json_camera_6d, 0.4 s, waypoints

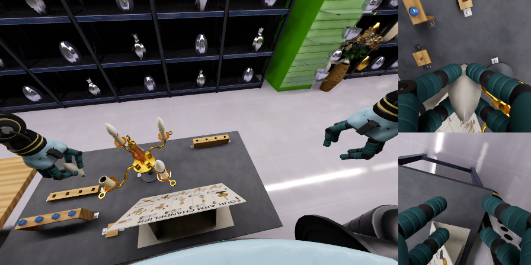R 423 43 402, 0 64 77, 44 69 -58, 33, tips 18 -25 131, 19 24 131, -19 24 131, -19 -24 131. L -432 122 456, 1 63 78, 12 -77 62, 3, tips 19 9 130, 19 -10 131, -19 -13 130, -19 12 130. Base. Head -10 50. Camera 736, 0 -64 -77
{"right": {"position": [0.423, 0.043, 0.402], "rotation": [0.899, -0.337, 0.279, 0.437, 0.690, -0.577], "gripper": 0.033, "thumb": [0.018, -0.025, 0.131], "index": [0.019, 0.024, 0.131], "middle": [-0.019, 0.024, 0.131], "ring": [-0.019, -0.024, 0.131]}, "left": {"position": [-0.432, 0.122, 0.456], "rotation": [-0.992, -0.094, 0.082, 0.124, -0.773, 0.622], "gripper": 0.003, "thumb": [0.019, 0.009, 0.130], "index": [0.019, -0.010, 0.131], "middle": [-0.019, -0.013, 0.130], "ring": [-0.019, 0.012, 0.130]}, "base": [0.000, 0.000, 0.000], "head": [-0.174, 0.874]}

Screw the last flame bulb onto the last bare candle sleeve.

{"right": {"position": [0.423, 0.043, 0.402], "rotation": [0.900, -0.337, 0.278, 0.437, 0.691, -0.576], "gripper": 0.033, "thumb": [0.018, -0.025, 0.131], "index": [0.019, 0.025, 0.131], "middle": [-0.019, 0.024, 0.131], "ring": [-0.019, -0.024, 0.131]}, "left": {"position": [-0.352, 0.113, 0.433], "rotation": [-0.986, 0.138, -0.089, -0.163, -0.768, 0.619], "gripper": 0.000, "thumb": [0.018, -0.002, 0.126], "index": [0.019, 0.006, 0.122], "middle": [-0.019, 0.005, 0.122], "ring": [-0.019, -0.005, 0.123]}, "base": [0.000, 0.000, 0.000], "head": [-0.173, 0.874]}
